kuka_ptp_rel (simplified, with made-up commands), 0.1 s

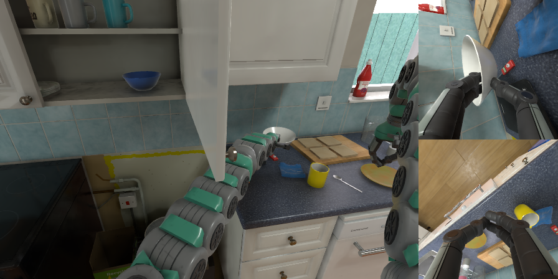R joints 38 15 -1 5 2 35 -95, 620 -620 1122, 11 -8 -99, 50 87 -2, 0, tips 0 -6 144, 12 3 146, -12 3 146. L joints -34 24 0 4 0 8 -1, 908 -366 1046, 75 -51 -42, -33 26 -91, 0, tips 0 10 144, 12 -5 146, -12 -5 146. Camera 41 -6 1521, 89 -6 -46, -7 -100 0

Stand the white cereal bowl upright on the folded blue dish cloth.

L: PTP_REL {A1 -0.42, A2 -0.14, A3 -0.26, A4 0.41, A5 -0.32, A6 0.00, A7 0.36}
